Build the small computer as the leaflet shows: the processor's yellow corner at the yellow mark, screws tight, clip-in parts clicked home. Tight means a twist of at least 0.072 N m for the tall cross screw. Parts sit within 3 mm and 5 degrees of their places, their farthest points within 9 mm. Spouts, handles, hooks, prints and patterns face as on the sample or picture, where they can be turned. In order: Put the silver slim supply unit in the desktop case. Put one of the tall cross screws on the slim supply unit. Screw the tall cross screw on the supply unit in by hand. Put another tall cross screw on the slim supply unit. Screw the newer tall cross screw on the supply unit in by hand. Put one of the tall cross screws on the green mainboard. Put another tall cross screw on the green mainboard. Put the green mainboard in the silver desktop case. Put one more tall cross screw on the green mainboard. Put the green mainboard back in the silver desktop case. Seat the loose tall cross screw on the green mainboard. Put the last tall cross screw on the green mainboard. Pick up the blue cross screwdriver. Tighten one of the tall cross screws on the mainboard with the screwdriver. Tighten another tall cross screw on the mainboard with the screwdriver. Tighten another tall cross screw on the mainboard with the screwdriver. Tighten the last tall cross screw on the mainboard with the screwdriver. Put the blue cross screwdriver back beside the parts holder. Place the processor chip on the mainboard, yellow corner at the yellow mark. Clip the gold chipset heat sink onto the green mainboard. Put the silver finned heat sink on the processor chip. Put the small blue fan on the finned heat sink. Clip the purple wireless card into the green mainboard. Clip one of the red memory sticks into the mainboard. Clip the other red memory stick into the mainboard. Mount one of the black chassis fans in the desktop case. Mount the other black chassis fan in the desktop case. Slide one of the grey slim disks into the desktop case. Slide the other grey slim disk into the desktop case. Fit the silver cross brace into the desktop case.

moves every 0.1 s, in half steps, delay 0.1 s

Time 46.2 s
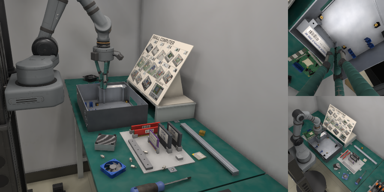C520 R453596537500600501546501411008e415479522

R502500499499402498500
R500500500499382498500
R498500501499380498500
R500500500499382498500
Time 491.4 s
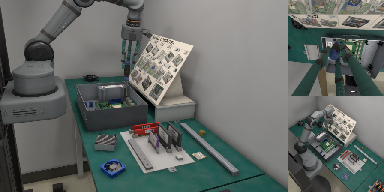C520 R482569542492599511586513451036e437491507

hold
R502504499498504501500
hold
hold
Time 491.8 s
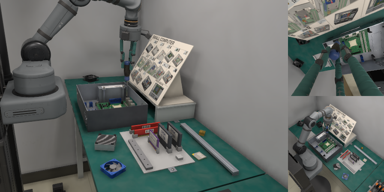C520 R482569542495599513568513427036e434491506

R499504498497500499500
R499502498
R499496498
R500490500498494501500
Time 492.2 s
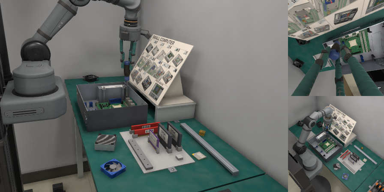C520 R482569541495599513567513427036e434490506

R501488502498456501500
R503494503497412499500e528508517
R504500505500390500500
R501502504500386500500
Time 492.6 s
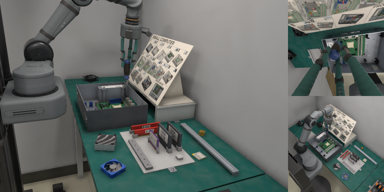C520 R482567542492599509587511452036e437491508

R501500504500384500500
R500500504500384500500
R498500505500384500500
R497500503500384500500e500498517
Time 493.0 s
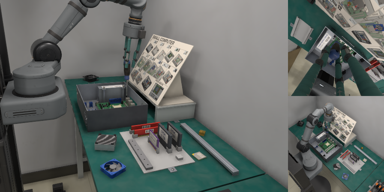C520 R483567542488599499593512534036e443491512

R497498503500384500500
R495500504500386500500
R496500501500386500500
R496500500500384500500
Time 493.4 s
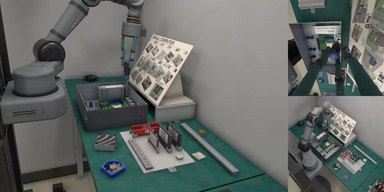C520 R482567543493599489535513593036e442490515

R496498500500384500500e471488497
R496498500500384500500
R496498500498386501500
R497498499498386501500
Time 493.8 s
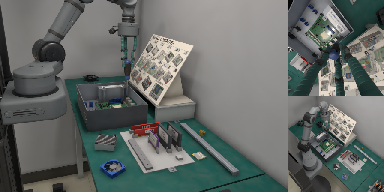C520 R481567543503599487453513587036e436487514

R499500496500384500500
R498500494500384500500
R498498494500386500500
R499498496498386501500e483486474
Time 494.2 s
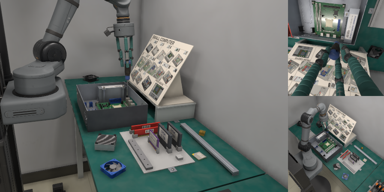C520 R481568543512599494403513521036e430482509

R501498497498384501500
R501498497499390498500
R501500497499428498500
R501500497498472501500
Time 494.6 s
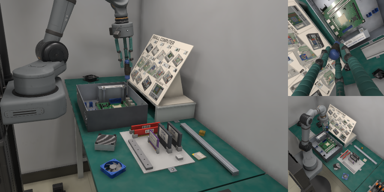C520 R481567542513599504419513442036e427479503

R498500501498494501500
hold
hold
R501500502
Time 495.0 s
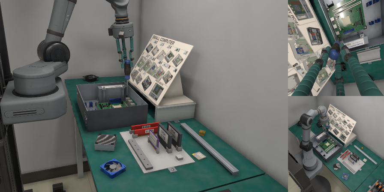C520 R481568542512599505428512432036e428479503

hold
R499508503
R500512500500508500500
R498510501500548500500
